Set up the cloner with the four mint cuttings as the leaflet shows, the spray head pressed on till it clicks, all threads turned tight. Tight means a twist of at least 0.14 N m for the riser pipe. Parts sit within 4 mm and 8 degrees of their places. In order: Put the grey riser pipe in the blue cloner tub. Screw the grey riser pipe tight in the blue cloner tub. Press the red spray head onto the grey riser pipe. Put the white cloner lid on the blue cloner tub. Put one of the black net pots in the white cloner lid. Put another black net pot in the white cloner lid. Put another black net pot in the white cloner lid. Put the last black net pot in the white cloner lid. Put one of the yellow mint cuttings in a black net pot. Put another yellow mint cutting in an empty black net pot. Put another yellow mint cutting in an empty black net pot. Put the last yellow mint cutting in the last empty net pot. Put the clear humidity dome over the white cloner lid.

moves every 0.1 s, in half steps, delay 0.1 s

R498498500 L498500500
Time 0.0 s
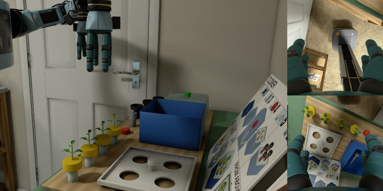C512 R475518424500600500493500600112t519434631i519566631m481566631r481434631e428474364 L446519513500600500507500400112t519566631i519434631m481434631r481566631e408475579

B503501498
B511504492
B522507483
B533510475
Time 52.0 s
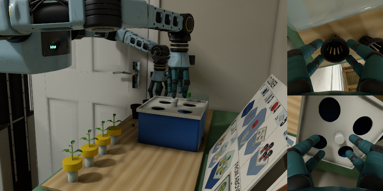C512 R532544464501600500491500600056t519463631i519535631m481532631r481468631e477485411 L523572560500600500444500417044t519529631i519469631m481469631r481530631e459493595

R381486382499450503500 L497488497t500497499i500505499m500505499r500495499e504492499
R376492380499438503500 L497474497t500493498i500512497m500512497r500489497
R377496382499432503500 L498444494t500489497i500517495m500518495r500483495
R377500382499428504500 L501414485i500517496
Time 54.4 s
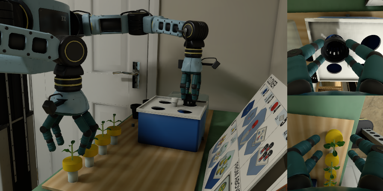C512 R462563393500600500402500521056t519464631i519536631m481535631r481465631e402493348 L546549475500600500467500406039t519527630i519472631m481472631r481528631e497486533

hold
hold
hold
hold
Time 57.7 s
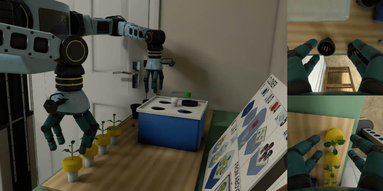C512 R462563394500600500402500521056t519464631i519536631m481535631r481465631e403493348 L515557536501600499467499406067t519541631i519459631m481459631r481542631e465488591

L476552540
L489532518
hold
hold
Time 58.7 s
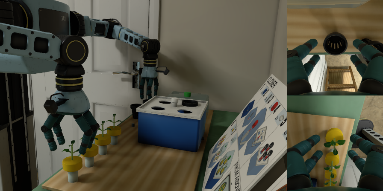C512 R462563394499600500402500521056t519464631i519536631m481535631r481465631e403493348 L511565543500600500467500406065t519540631i519459631m481459631r481541631e458491595

L498534501t500495500i500505500m500505500r500495500
L498534501t500495500i500505500m500505500r500495500
L498526501t500495500i500505500m500505500r500495500
L498514501t500495500i500505500m500505500r500495500
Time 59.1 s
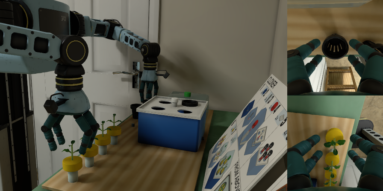C512 R462563394500600500402500521056t519464631i519536631m481535631r481465631e403493348 L511570543500600500467500406052t519533631i519465631m481465631r481535631e459492595

Lt500494500i500505500m500505500r500495500
Lt500494500i500505500m500505500r500495500
Lt500499500i500505500m500501500r500495500
Li500500499r500495500
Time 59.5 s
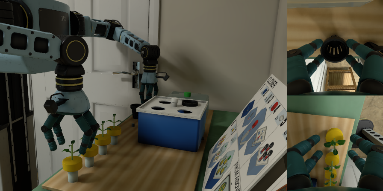C512 R462563394500600500402500521056t519464631i519536631m481535631r481465631e403493348 L511572543500600500467500406043t519528632i519469631m481469631r481530631e460493594

L498490501t500496499i500505499m500505499r500496499
L499478498t500491498i500511498m500512498r500490498
L501450491t500487497i500518496m500518496r500484496
Re500500500 L505424477t500489497i500516496m500516496r500486496e509478495
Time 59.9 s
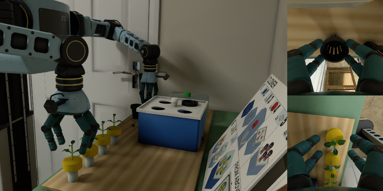C512 R462563394499600500402500521056t519464631i519536631m481535631r481465631e403493348 L511571543500600500467500406041t519527631i519470631m481470631r481528631e459492595

L514400449t499492498i500512497m500512497r500489497
L522388418t499491498i500514497m500514497r500488497
L530390390t499490497i500516496m500515496r500486496
L536400371t500489497i500517496m500517496r500484496
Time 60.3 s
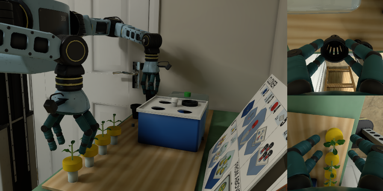C512 R462563394499600500402500521056t519464631i519536631m481535631r481465631e403493348 L513557536500600500467500406039t519526631i519471631m481471631r481527631e463488593

L540412357e601450401
L541424350500500500500r500485496
L542432346
L541440344
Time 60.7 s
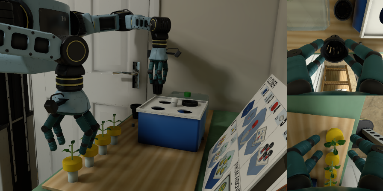C512 R463563394499600500402500521056t519464631i519536631m481535631r481465631e403493348 L520542515500600500467500406038t519525631i519471631m481471631r481527631e479481579

L543448341
L544454339
L545464336
L545476336
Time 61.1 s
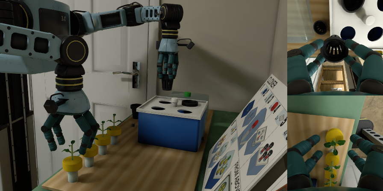C512 R462563394499600500402500521056t519464631i519536631m481535631r481465631e403493348 L528533490499600501467501406038t519525631i519471631m481471631r481527631e491476556

L543500343
L540524357
L530556390
L521578425
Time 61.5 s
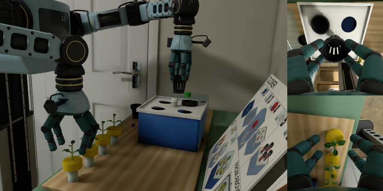C512 R462563394499600500402500521056t519464631i519536631m481535631r481465631e403493348 L535531467499600501467501406038t519525631i519471631m481471631r481527631e495477529

L512588462
L506586485
L502576499
L501564504
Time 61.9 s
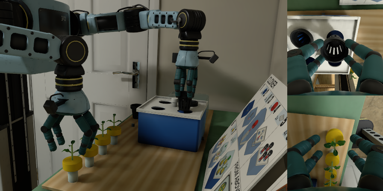C512 R462563394500600500402500521056t519464631i519536631m481535631r481465631e403493348 L538544454499600501467500406038t519525631i519471631m481471631r481527631e495484517

L499550504
L499536504t500491498i500515496m500515496r500488497
L499522503t500493498i500512497m500512497r500490497
hold
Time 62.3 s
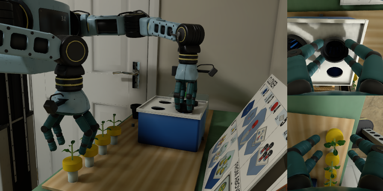C512 R462563394500600500402500521056t519464631i519536631m481535631r481465631e403493348 L538553454500600500467500406038t519525631i519471631m481471631r481527631e495489516

hold
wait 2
L497498503t500494499i500509498m500509498r500492498
L497496503t500498500i500503500m500503500r500497500
L497492503t500501500i500499500m500499500r500501500
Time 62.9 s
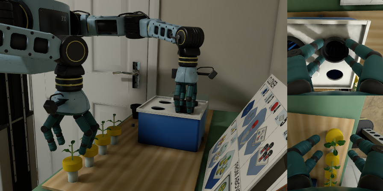C512 R462563394500600500402500521056t519464631i519536631m481535631r481465631e403493348 L538555454500600500467500406039t519526631i519471631m481471631r481527631e495490516

L499488503t500503500i500497500m500497500r500503500
L499476503t500505500i500495500m500495500r500505500
L496462508500498500500t500515500i500486500m500486500r500514500
L483448529500494500500i500489500m500488500r500512500e506460536
